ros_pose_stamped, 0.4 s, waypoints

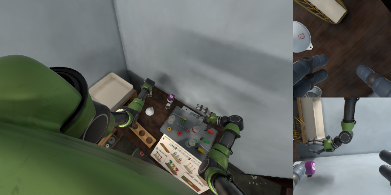R 540 -106 333, -1 100 2, -2 -2 100, 103, tips 0 -61 145, 12 59 147, -12 60 146. L 625 305 138, -1 -7 -100, 86 51 -4, 40, tips 0 29 145, 12 -28 146, -12 -27 147. Base. Camera 92 33 1043, 45 26 -86, 50 -87 0
right_pose: {position: {x: 0.5404, y: -0.1057, z: 0.3329}, orientation: {x: -0.009, y: 0.699, z: 0.715, w: 0.004}}
right_gripper: {position: 0.1035}
right_thumb: {thumb_x: 0.0000, thumb_y: -0.0610, thumb_z: 0.1453}
right_index: {index_x: 0.0115, index_y: 0.0595, index_z: 0.1468}
right_middle: {middle_x: -0.0115, middle_y: 0.0596, middle_z: 0.1464}
left_pose: {position: {x: 0.6251, y: 0.3047, z: 0.1381}, orientation: {x: 0.492, y: 0.870, z: -0.032, w: 0.011}}
left_gripper: {position: 0.0396}
left_thumb: {thumb_x: 0.0000, thumb_y: 0.0289, thumb_z: 0.1450}
left_index: {index_x: 0.0115, index_y: -0.0280, index_z: 0.1461}
left_middle: {middle_x: -0.0115, middle_y: -0.0274, middle_z: 0.1466}
base: {forward: 0.0000, left: 0.0000, turn_left: 0.000}

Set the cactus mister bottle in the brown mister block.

right_pose: {position: {x: 0.5406, y: -0.1154, z: 0.3197}, orientation: {x: -0.048, y: 0.722, z: 0.690, w: 0.005}}
right_gripper: {position: 0.0809}
right_thumb: {thumb_x: 0.0000, thumb_y: -0.0479, thumb_z: 0.1453}
right_index: {index_x: 0.0115, index_y: 0.0485, index_z: 0.1468}
right_middle: {middle_x: -0.0115, middle_y: 0.0466, middle_z: 0.1464}
left_pose: {position: {x: 0.6254, y: 0.3032, z: 0.1434}, orientation: {x: 0.444, y: 0.893, z: -0.054, w: 0.041}}
left_gripper: {position: 0.0398}
left_thumb: {thumb_x: 0.0000, thumb_y: 0.0290, thumb_z: 0.1449}
left_index: {index_x: 0.0115, index_y: -0.0281, index_z: 0.1460}
left_middle: {middle_x: -0.0115, middle_y: -0.0279, middle_z: 0.1458}
